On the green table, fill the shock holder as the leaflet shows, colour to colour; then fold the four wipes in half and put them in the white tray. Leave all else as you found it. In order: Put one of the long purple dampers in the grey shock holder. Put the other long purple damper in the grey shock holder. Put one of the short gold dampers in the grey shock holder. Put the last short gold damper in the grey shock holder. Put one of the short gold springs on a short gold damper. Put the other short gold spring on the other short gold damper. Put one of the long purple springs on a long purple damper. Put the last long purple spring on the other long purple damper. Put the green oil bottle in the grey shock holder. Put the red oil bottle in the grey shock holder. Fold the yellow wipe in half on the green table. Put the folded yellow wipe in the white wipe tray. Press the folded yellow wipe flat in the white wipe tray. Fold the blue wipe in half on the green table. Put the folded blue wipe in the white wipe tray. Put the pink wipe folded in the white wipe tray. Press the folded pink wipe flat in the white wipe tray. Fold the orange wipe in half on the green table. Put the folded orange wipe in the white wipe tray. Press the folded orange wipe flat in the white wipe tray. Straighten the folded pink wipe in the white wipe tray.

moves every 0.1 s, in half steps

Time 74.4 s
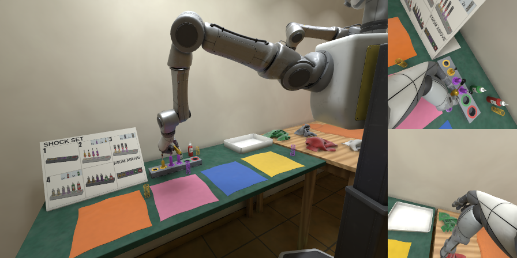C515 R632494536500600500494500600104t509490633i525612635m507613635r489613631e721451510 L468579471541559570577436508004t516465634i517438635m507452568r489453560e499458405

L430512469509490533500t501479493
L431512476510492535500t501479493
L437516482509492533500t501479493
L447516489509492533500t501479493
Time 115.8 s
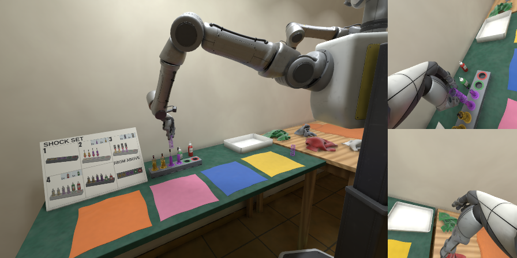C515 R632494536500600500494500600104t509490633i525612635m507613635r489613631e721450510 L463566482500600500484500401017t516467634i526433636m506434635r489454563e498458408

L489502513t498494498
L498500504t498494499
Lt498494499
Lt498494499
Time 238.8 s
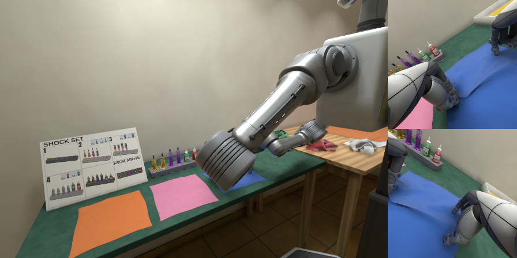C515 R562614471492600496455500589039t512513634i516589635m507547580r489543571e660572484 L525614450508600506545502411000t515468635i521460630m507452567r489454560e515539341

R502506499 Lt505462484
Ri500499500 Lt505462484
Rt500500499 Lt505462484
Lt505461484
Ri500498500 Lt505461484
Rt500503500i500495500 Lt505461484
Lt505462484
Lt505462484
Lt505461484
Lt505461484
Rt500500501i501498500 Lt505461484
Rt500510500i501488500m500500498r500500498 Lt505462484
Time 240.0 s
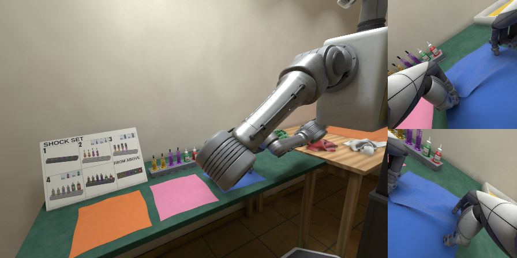C515 R562615471492600496454500589039t512513634i516589635m507547580r489543571e660572484 L525614450508600506545502411000t515468635i521460630m507452567r489454560e515539342

Rt501522497i502477497m500500496r500500497 Lt505462484
Rt502529494i503471494r500500497 Lt505462484
Rt502528494i503472493m500500497r500500497 Lt505461484
Rt501522494i502481494m500500497r500500497 Lt505461484
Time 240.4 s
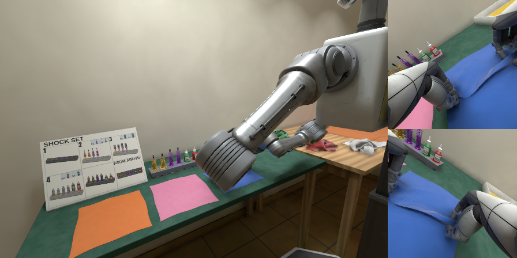C515 R562615470492600496455500589000t517538630i519561630m507547576r489543568e660572484 L525614450508600506545502411000t515468635i521460630m507452567r489454560e515539342

R503498500500500500500t500514497i501489497m500500497r500500497 Lt505461484
R503498500t499511497i501491498m500500497r500500497 Lt505462484
Rt500512497i502489497m500500497r500501497 Lt505462484
Rt500513496i502488496m500500497r500501497 Lt505462484
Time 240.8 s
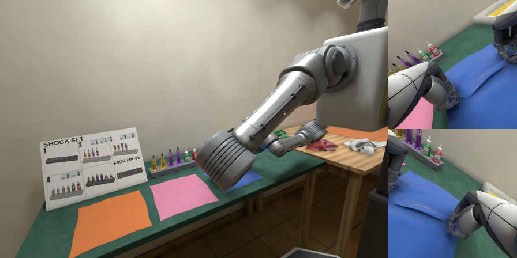C515 R563615471492600496455500589000t517542631i519557631m507547573r489544564e660572484 L525614450508600506545502411000t515468635i521460630m507452567r489454560e515539341

Rt500513495m500500497r500501497 Lt505461484
Rt500513494m500500497 Lt505461484
Rt500514494i502488495m500501497r500501498 Lt505461484
Rt500515494 Lt505462484
Rt500515494i502487494r500502499 Lt505462484
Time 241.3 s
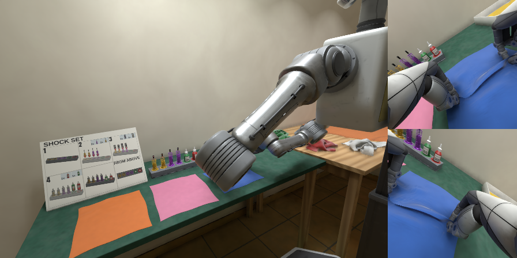C515 R562615471492600496455500589000t517542631i518557631m507548568r489545561e660572484 L525614450508600506545502411000t515468635i521460630m507452567r489454560e515539342

Rt501516494 Lt505462484
Rt501516494i503486494 Lt505461484
Rt501517493i503485493 Lt505461484
Rt501517493i503483493 Lt505461484
Rt501518493 Lt505462484
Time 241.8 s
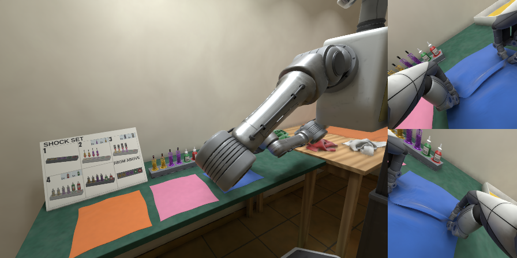C515 R563615471492600496455500589000t518543631i520557632m507548568r489547560e660572484 L525614450508600506545502411000t515468635i521460630m507452567r489454560e515539342

Rt501518493 Lt505462484
Rt501519492i500482491 Lt505462484
Rt501519492i500481491 Lt505461484
R500496500t502519492 L500498500t505461484
R502492499t501520492 L500492500t505461484
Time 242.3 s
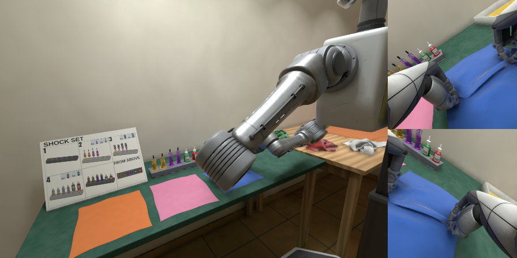C515 R563615471492600496455500589000t517543632i521556633m507548568r489547560e660572484 L525614450508600506545502411000t515468635i521460630m507452567r489454560e515539342

R502488499t502521492i501481491 L500490500t505462484
R502486499t502521492 L502488499t505462484
R503486498t502521491i502480490 L503484498t505462483
R503488498t502522490 L504486499t505462483
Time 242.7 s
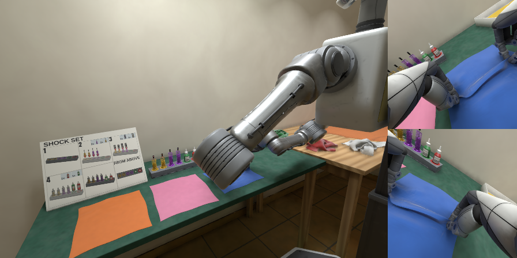C515 R562612471492600496455500589000t517542633i518556633m507548568r489547560e660572484 L525612450507600506545502411000t516467635i521460630m507452567r489454560e514538341

R502492499t502523490i504480490 L503492500t505463483
Rt502523490 Lt505463483
Rt502523490 Lt505463484
Rt502523490 Lt505463484
Rt502523490 Lt505463484
Rt502523490 Lt505463484
Rt502523490 Lt505463484
Rt502523490 L503498498t505463484
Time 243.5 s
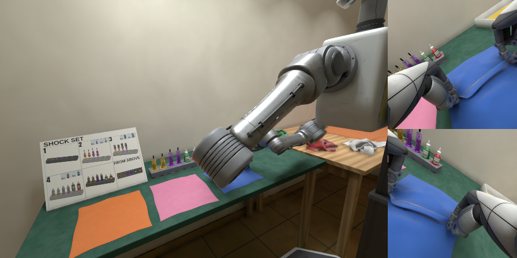C515 R562612470492600496455500589000t517543633i518556633m507548568r489547560e659572484 L525611450507600506545502411000t516467635i521459630m507452567r489454560e514537341

Rt502523490 Lt505463484
Rt502523490 L502498499t505463484
Rt502523490 Lt505463484
Rt502523490 Lt505463484
Rt502523490 Lt505463484
Rt502523490 Lt504468487i504516490m500500501r500500501
Rt502523490 Lt500487495i499492502m500501505r500501505
Rt502523490 Lt498511499i496462506m500502509r500500507
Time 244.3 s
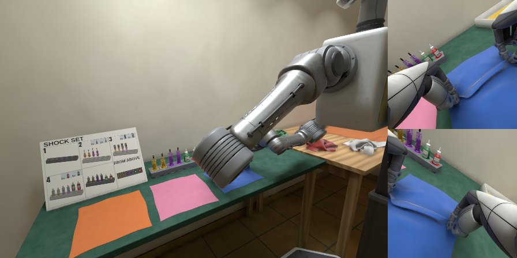C515 R562612470492600496455500589000t517543633i518556633m507548568r489547560e659572484 L525611450507600506545502411000t516466634i520458630m507452569r489454562e514537341

Rt502523490 L501498502t497521499i496454505m500501507r500502509
Rt502523490 Lt496522501i497463503m500500507r500502507
Rt502523490 L503498500497500500500i499482499m499500505
Rt502523490 L503498500
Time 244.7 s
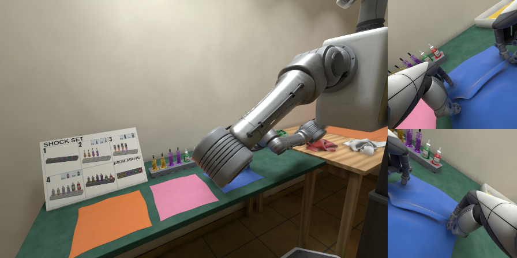C515 R562612470492600496455500589000t517543633i518556633m507548568r489547560e659572484 L525611450508600505545501411036t513486634i516414635m507453578r489456571e514537342

Rt502523490 L501498502t500501500
Rt502523490
Rt502523490 L501498502
Rt502523490
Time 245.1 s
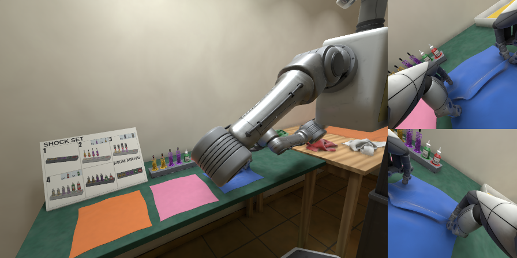C515 R562612470492600496455500589000t517543633i518556633m507548568r489547560e659572484 L524611450508600504545501411038t512487634i516412635m506453580r489457571e513537342

Rt502523490
Rt502523490 L500498500
Rt502523490
Rt502523490 L501498502
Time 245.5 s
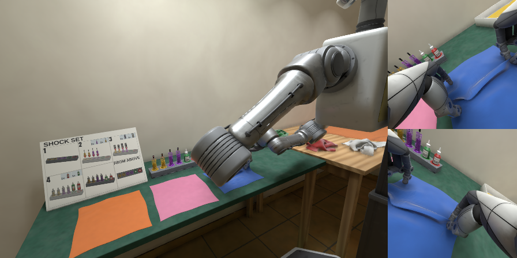C515 R562612470492600496455500589000t517543633i518556633m507548568r489547560e659572484 L524611451508600505545501411038t512487634i516412635m506453580r489457571e513537342

Rt502523490
Rt502523490 L503498500498500501500
Rt502523490
Rt502523490
Rt502523490 L502498499
Rt502523490
Rt502523490
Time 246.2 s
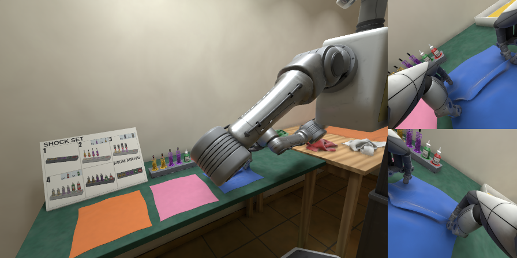C515 R562612470492600496455500589000t517543633i518556633m507548568r489547560e659572484 L524611451507600504545500411038t512487634i516412635m506453580r489457571e513537343

Rt502523490
Rt502523490 L503500500
Rt502523490 L503506500
Rt502523490 L503508500
Rt502523490 L503510500
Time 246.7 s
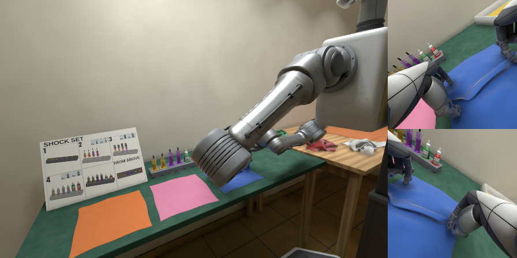C515 R562612470492600496455500589000t517543633i518556633m507548568r489547560e659572484 L524613451507600504545500411038t512487634i516412635m506453580r489457571e513538343

Rt502523490 L503510500
Rt502523490 L503508500
Rt502523490 L502506499
Rt502523490 L502506499
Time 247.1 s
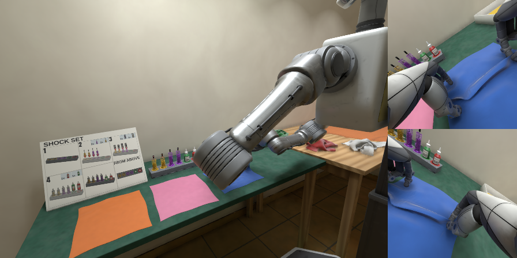C515 R562612470492600496455500589000t517543633i518556633m507548568r489547560e659572484 L524615451507600504545500411038t512487634i516412635m506453580r489457571e514540344

Rt502523490 L502504499
Rt502523490
Rt502523490
Rt502523490 L502504499i500500501
Rt502523490
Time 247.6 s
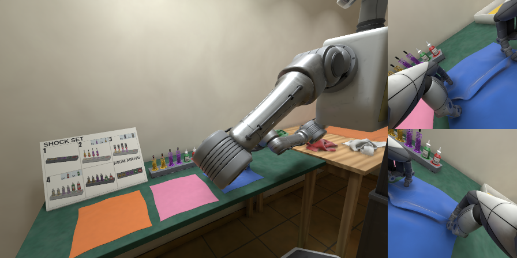C515 R562612470492600496455500589000t517543633i518556633m507548568r489547560e659572484 L524615452507600504545500411038t512488634i516412635m506453580r489457571e514540344

Rt502523490 Li500499501
Rt502523490 Lt500498500i500503500
Rt502523490 Lt500497500i500505500
Rt502523490
Rt502523490
Rt502523490 Li500505500
Rt502523490
Rt502523490 Lt500501500
Rt502523490 Li500506500
Rt502523490 Lt500501500
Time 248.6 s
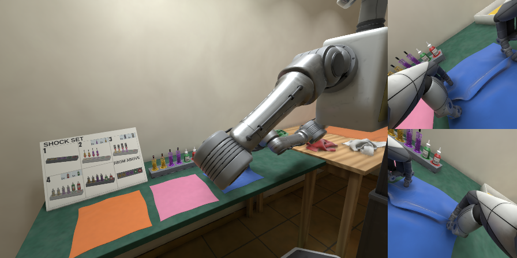C515 R562612471492600496455500589000t517543633i518556633m507548568r489547560e659572484 L524615452507600504545501411039t512489634i516414636m506453580r489457571e514540344

Rt502523490 Lt500501500
Rt502523490 Lt500501500
Rt502523490 Li501507500
Rt502523490
Rt502523490 Lt500496500i501507499
Rt502523490 Lt501484499i502517497m501500497r500500497
Rt502523490 Lt502473496i503527493
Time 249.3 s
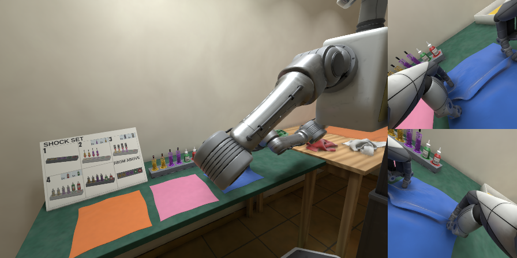C515 R562612470492600496455500589000t517543633i518556633m507548568r489547560e659572484 L524615451507600504545500411031t512487634i517425635m507453579r489456570e514540344

Rt502523490 L503504498499500498500t502469494i503527492m500500496r500500497
Rt502523490 L501504502t502470494i502519494m500500497r500500497
Rt502523490 Lt501481495i502513497m500500497r500500497
Rt502523490 Lt500488497i501510498m500500497r500500497
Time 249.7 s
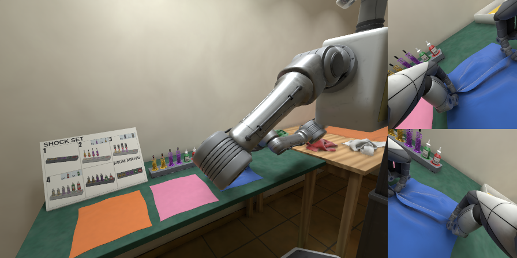C515 R562612471492600496455500589000t517543633i518556633m507548568r489547560e659572484 L524615452508600504545500411000t517462630i520445630m507453575r489456566e514540344

Rt502523490 Lt500487496i501511497m500500497r500499497
Rt502523490 Lt500485495i501512495m500500497r500499497
Rt502523490 Lt500485495m500500497r500499497
Rt502523490 Lt500484494m500500497r500499497
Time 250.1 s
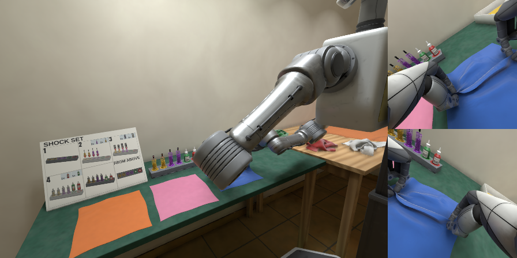C515 R562612471492600496455500589000t517543633i518556633m507548568r489547560e659572484 L524615452508600504545500411000t517463631i519446630m507453571r489455562e514540344

Rt502523490 Lt500484494m500499497
Rt502523490 Lt500484494r500499498
Rt502523490 Lt500484494i502512495r500499499
Rt502523490 Lt501484494m500499499
Rt502523490 Lt501483494i503514494r500499500
Rt502523490 Lt501482494i503515494
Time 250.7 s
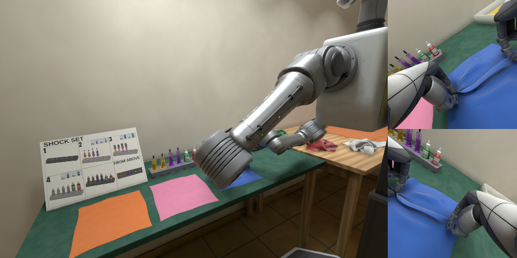C515 R562612470492600496455500589000t517543633i518556633m507548568r489547560e659572484 L524615452508600504545500411000t517462632i519446631m507452568r489453560e514540344

Rt502523490 Lt501481493i503516493
Rt502523490 Lt501480493i503517493
Rt502523490 Lt502478492i504517492
R503496500t502523490 L500500497t502478492i503518492
R503490500t502523490 L500494497t502477491i504519491
R503484500501502502500t502523490 L502486496t502476491
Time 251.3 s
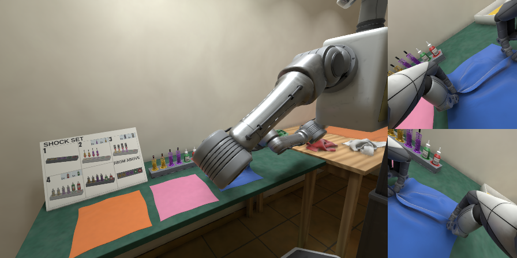C515 R563611471492600496455500589000t517543633i518556633m507548568r489547560e659572484 L524614452508600504545500411000t516463633i519447633m507452568r489453560e514539344

R503478500t502523490e492494506 L502478496500502500500t502475491i504520491
R504472499500502500500t502523490e490492507 L503472498t502475490i504520490
R503468500t502523490e489492505 L502466499t502474490i504521490
R503466500t502523490 L500460500t503473489i504522489
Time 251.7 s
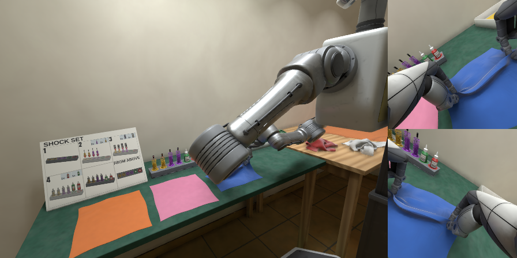C515 R563605471492600496456500590000t517543633i518556633m507548568r489547560e658571486 L524609451508600504544500410000t516463633i519448633m507452568r489453560e512535343

R501462502498500497500t502523490 L500458500498502501500t503473489
R501460502495500496500t502523490 L500458500497502500500t503472489
R501462504493500498500t502523490 L501456502495500496500t503472489i504522488
R500462507493500498500t502523490 L501456504492500496500t503471489
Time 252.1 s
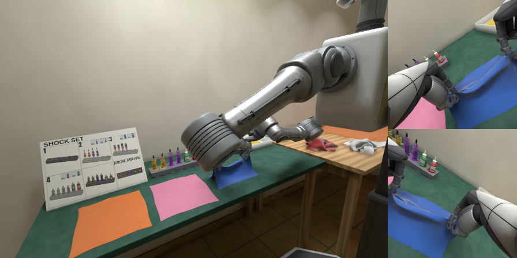C515 R562597471493599492456504590000t517543633i518556633m507548568r489547560e656570486 L523600451509600502544498410000t516464634i519448634m507452568r489453560e508528344

R500462507494500495500t502523490 L498456507490500497500t503471489i504523488e469454525
R499464508494500495500t502523490 L497456510490500497500t503471489e470454527
R499464513492500496500t502523490 L498458511492500496500t503471488e474458529
R499466518493500498500t502523490i504479490 L499460516492500496500t503470488i504524488e478470528
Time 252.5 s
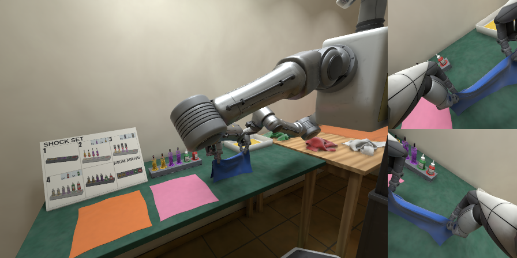C515 R562590473497599487456511589000t517543632i518556633m507548568r489547560e653567487 L523591453512599495544490411000t516464634i519448634m507452568r489453560e502519350

R499470523493498498500t502523490e490478527 L498464521492498496500t503470488e482480533
R499474526t502523490e491468541 L499468526493498498500t503470488
R499478526496498498500t502523490e491464546 L499474526495500496500t504469488i505524487
R499480523496498498500t502524490e493466542 L499478523496500498500t504469488
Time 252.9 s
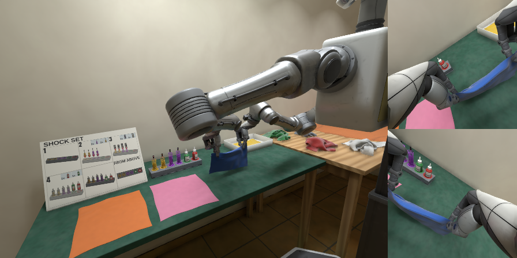C515 R561584479499599483455515588000t517542633i518555633m507548568r489547560e651561495 L522584458515598490544485412000t516464635i519449634m507452568r489453560e498516357

R500484517496500498500t502524490e495470534 L500482520496498498500t504469487
R501490512t502524490e497480522 L502488513t504468487
R501494504t502524490i504479489 Lt504468487
Rt502524489i504478489 Lt504468487
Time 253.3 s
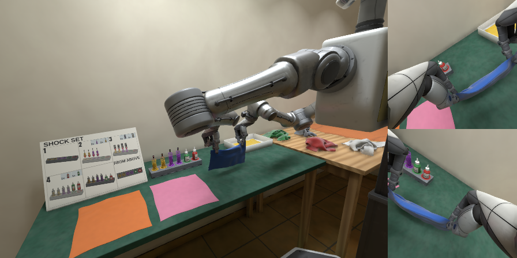C515 R561582482500598481456517588000t517543633i518556634m507548568r489547560e651557500 L522582461516598488545482412000t516464635i519449634m507452568r489453560e497516360

Rt502524489 Lt504468487
Rt502524490 Lt504468487
Rt503524490 Lt504468487
Rt503524490 Lt504468487
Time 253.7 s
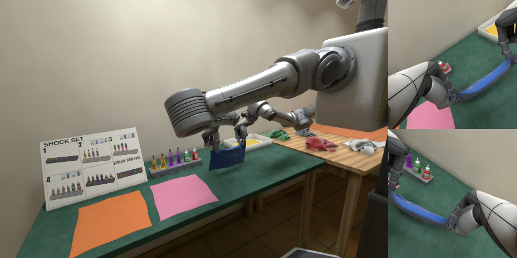C515 R561582481500598481455517588000t517543633i519556634m507548568r489547560e651557500 L522582461516598488545482412000t516464635i519449634m507452568r489453560e497516360

Rt503524489 Lt504468487
Rt503524489 Lt504468487
Rt503524489i504477488 Lt504468487
Rt503524489 Lt504468487
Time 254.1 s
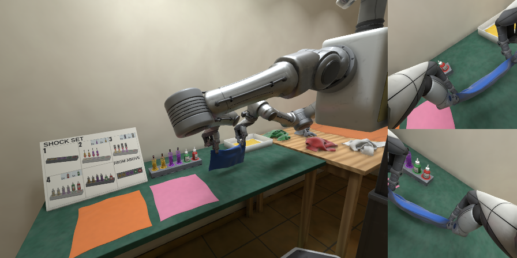C515 R561582481500598481455517588000t517543633i519556634m507548568r489547560e651557500 L522582461516598489545483412000t516464635i519449634m507452568r489453560e497516360

Rt502524489 Lt504468487
Rt502524489i504477489 Lt504468487
Rt502524489 Lt504468487
Rt502524489 Lt504468487
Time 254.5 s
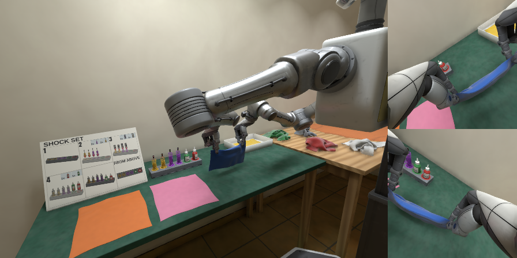C515 R561582482500598481456517588000t517543633i519556634m507548568r489547560e651557500 L522582461516598488545483412000t516464635i519449634m507452568r489453560e497516360

Rt502525489i504477488 Lt504468487
Rt503525489 Lt504468487
Rt503525489 Lt504468487
Rt502525489 Lt504468487
Rt502525489 Lt504468487
